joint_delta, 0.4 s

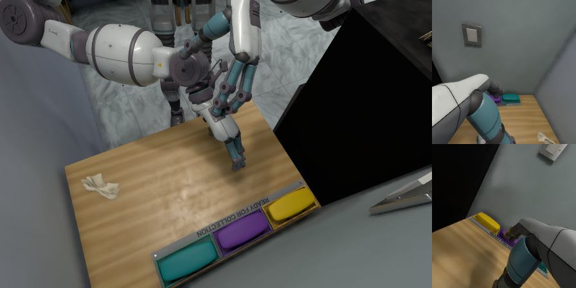R joints 49 27 -69 105 11 -61 51, 630 91 117, 19 8 -98, 88 42 21, 119, tips 21 -14 152, 34 130 154, 9 130 155. L joints 47 34 -40 130 31 -91 98, 601 27 386, 17 -60 -78, -90 -42 13, 119, tips 22 14 152, 34 -130 154, 10 -130 155. Torso joints 562. Base. Camera 908 -6 743, -42 10 -90, 11 99 6

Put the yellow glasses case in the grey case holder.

R493518503518502502498500t500500501i500500500m500501500 L500501501499501501500500t500500500i500500500m500500500 B500500500
